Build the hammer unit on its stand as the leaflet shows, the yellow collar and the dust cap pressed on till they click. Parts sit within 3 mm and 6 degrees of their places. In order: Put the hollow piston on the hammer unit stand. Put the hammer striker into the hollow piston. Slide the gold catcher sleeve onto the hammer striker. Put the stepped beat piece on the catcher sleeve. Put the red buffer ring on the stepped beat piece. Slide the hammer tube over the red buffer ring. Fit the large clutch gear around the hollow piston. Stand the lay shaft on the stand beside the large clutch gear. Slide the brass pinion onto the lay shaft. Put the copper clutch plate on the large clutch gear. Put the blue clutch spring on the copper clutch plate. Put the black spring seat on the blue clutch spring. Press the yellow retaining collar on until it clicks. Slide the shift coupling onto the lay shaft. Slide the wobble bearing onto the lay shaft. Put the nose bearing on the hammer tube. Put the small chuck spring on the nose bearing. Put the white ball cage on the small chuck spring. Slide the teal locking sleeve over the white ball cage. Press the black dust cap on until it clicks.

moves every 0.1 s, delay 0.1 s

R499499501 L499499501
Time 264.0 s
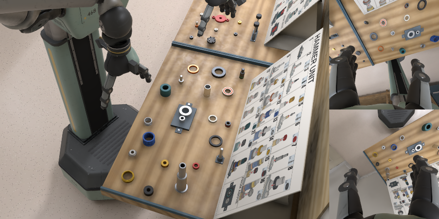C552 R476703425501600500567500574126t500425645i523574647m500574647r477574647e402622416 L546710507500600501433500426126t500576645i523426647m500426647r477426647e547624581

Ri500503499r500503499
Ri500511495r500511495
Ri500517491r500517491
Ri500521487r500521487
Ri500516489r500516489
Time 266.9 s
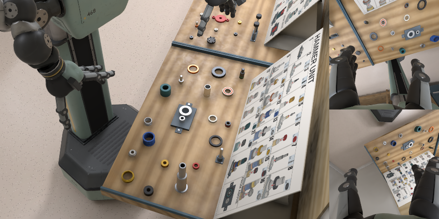C552 R451694405531594515554470579126t500424645i523600631m500574647r477600631e359635420 L545710507500600501433500425126t500576645i523426647m500426647r477426647e547624581

R491504503504490488500e478531499
R496505505504489487500e482534497
R500506508504487485500e486536496
R504506512504485484500e490538494
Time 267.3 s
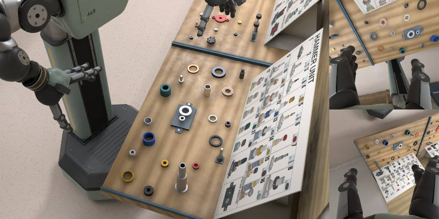C552 R448696406546585527533456584126t500424645i523600631m500574647r477600631e349650419 L545710507500600501433500425126t500576645i523426647m500426647r477426647e547624581

R509506515504484484500e496538491
R513505518503483483500e500539490
R517504521501481482500e506537489
R520502525501480482500e513536486
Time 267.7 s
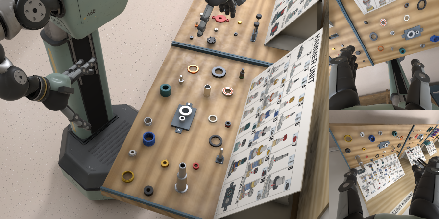C552 R453699413557569544498448585126t500424645i523600631m500574647r477600631e346668415 L545710507500600501433501425126t500576645i523426647m500426647r477426647e547624581

R523501527501480483500e520536484
R526502528500480483500e526535481
R531502529500480484500e534531481
R535505528501482486500e540527479
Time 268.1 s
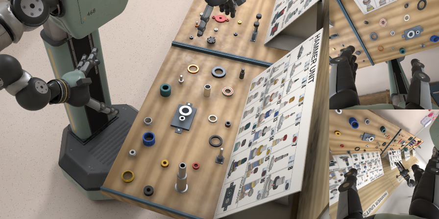C552 R464700424557554562459453578126t500424645i523600631m500574647r477600631e354683409 L545710507500600501433501425126t500576645i523426647m500426647r477426647e547624581

R539508527501485489500e544523481
R541514527501488494500e547517483
R541518527500490498500e550511484
R541521527499490500500e551504487
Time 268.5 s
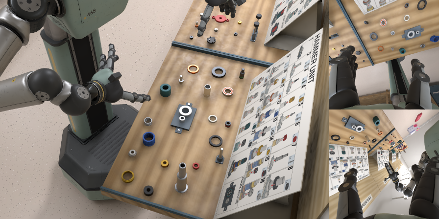C552 R482705436548546575437459566126t500424645i523600631m500574647r477600631e373693401 L545710507500600501433501425126t500576645i523426647m500426647r477426647e547624581

R538523528497491501500e551500489
R536526529494492503500e552496492
R532528529492492504500e551492495
R528528528491492504500e549487497
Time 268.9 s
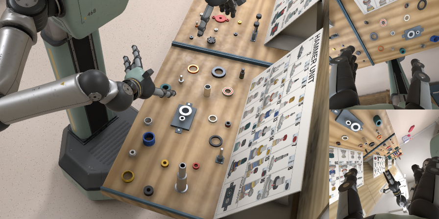C552 R498716448535552578429460559126t500424645i523600631m500574647r477600631e395693396 L546710507500600501433501425126t500576645i523426647m500426647r477426647e547624581

R524528524489492504500e547483500
R521529520487492504500e546479503
R517530516486492504500e544478505
R514529511485493504500e540475507
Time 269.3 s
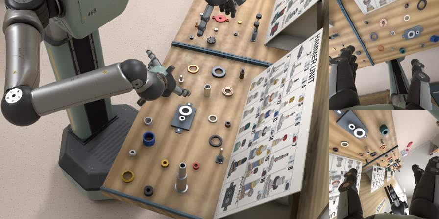C552 R509729458521567572424465555126t500424645i523600631m500574647r477600631e416686396 L546710507500600501433501425126t500576645i523426647m500426647r477426647e547624581

R511528506484494504500e537476509
R509527500484495504500e534475512
R507525494483495504500e532474513
R506522489483495503500e529475514
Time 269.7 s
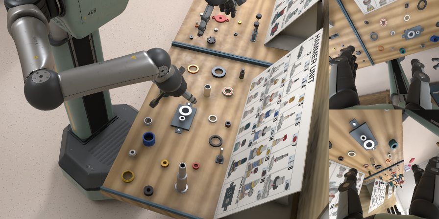C552 R514742459511583555421473555126t500424645i523600631m500574647r477600631e432676400 L546710507500600501433501425126t500576645i523426647m500426647r477426647e547624581

R505519486483495502500e526477515
R504517482483496502500e524477516
R504513480484497502500e521477516
R503509479485497501500e517478515
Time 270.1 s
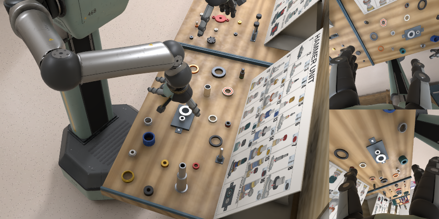C552 R517751451504594534418484555126t500424645i523600631m500574647r477600631e443665406 L546710508500600501433500425126t500576645i523426647m500426647r477426647e547624581

R502507478486497501500e516481515
R502504478487498501500e514484514
R502502479488498501500e513486513
R501501482490499501500e510488511
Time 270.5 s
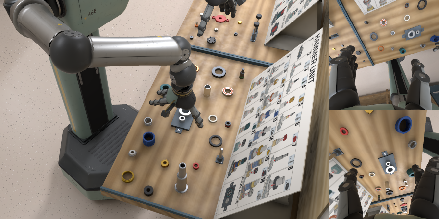C552 R518754441501599514416493554126t500424645i523601631m500574647r477601631e449656412 L546710508500600501433500425126t500576645i523426647m500426647r477426647e547624581

R501500484492499501500e508492509
R500499487493499500500e507493508
R500498490495499500500e505495506
R500498493497499500500e504496505
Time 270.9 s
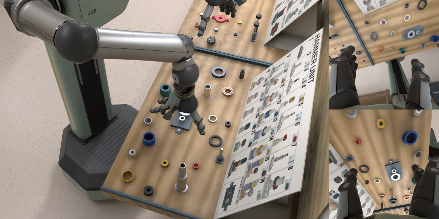C552 R519754434500600502416499553126t500424645i523601631m500574647r477601631e452652416 L546710508500600501433500425126t500576645i523426647m500426647r477426647e547624581

R499499496498500500500
hold
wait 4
R498499501
hold
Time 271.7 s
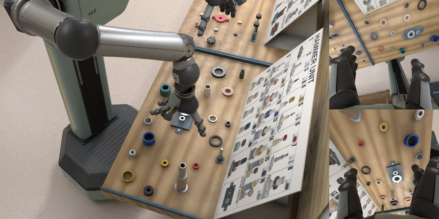C552 R519754433500600500415500553126t500424645i523601631m500574647r477601631e453650417 L546710508500600501433500425126t500576645i523426647m500426647r477426647e547624581

R498499500
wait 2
Li500499500r500499500
Li500493497r500493497
Li500486493r500486493
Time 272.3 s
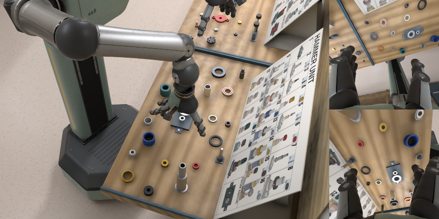C552 R519754433500600500415500553126t500424645i523601631m500574647r477601631e453650417 L546710508500600501433500425126t500576645i523425646m500426647r477425646e547624581

Li500482490r500482490
Li500480487r500480487
Li500485489r500485489
Li500490492r500490492
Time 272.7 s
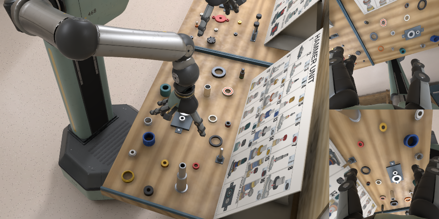C552 R519754433500600500415500553126t500424645i523601631m500574647r477601631e453650417 L546710508500600501433500425126t500576645i523405635m500426647r477405635e547624581

hold
hold
R503501510501500499500t500503500i500502498m500498500r500502498 L503506501500496500500t500497500m500503500
R508504522502500499500t500506500m500494500 L507513502500491500500t500494500m500506500
